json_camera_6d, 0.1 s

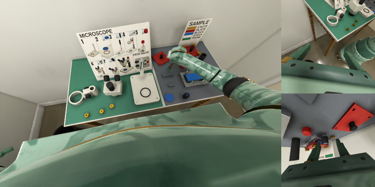R 251 -262 695, 27 -31 91, -92 -35 16, 50. L -609 210 422, 41 -30 86, 83 51 -22, 110. Base. Camera 619, 0 -40 -92
{"right": {"position": [0.251, -0.262, 0.695], "rotation": [-0.269, 0.885, 0.381, -0.924, -0.349, 0.158], "gripper": 0.050}, "left": {"position": [-0.609, 0.210, 0.422], "rotation": [0.376, -0.804, -0.461, 0.830, 0.513, -0.218], "gripper": 0.110}, "base": [0.000, 0.000, 0.000]}

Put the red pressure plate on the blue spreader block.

{"right": {"position": [0.211, -0.292, 0.709], "rotation": [-0.082, 0.913, 0.400, -0.994, -0.106, 0.040], "gripper": 0.050}, "left": {"position": [-0.609, 0.210, 0.422], "rotation": [0.376, -0.804, -0.461, 0.830, 0.513, -0.218], "gripper": 0.110}, "base": [0.000, 0.000, 0.000]}
